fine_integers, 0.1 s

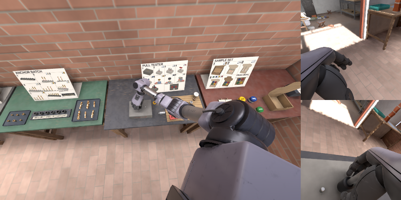R 464 -329 891, 0 -1 -100, 3 100 -1, 35, tips 15 23 124, 23 72 125, 5 73 125, -13 71 122, -34 73 110. L 232 327 981, 50 12 -86, 35 -94 7, 96, tips 15 12 123, 26 -105 124, 5 -106 125, -16 -106 122, -40 -102 103. Base. Head -59 63. Camera 193 -54 1748, 23 -39 -89, -86 -51 0
46427,-32946,89106,518,31365,-103,3476,1492,2280,12394,2278,7240,12500,500,7272,12491,-1292,7109,12206,-3360,7349,10976,23167,32660,98098,-29490,-5600,-8358,9600,1501,1197,12309,2592,-10542,12444,500,-10618,12530,-1612,-10640,12165,-3972,-10203,10318,0,0,0,-10316,11023

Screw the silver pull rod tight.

46342,-33006,89153,-94,31417,-10,3112,1485,2485,12393,2279,6906,12509,500,6925,12492,-1242,6566,12206,-3319,7092,10977,23116,32664,98065,-29500,-5605,-8340,9600,1500,1195,12310,2591,-10540,12445,500,-10616,12531,-1612,-10641,12165,-3972,-10202,10318,-12,-1,1,-10304,11023
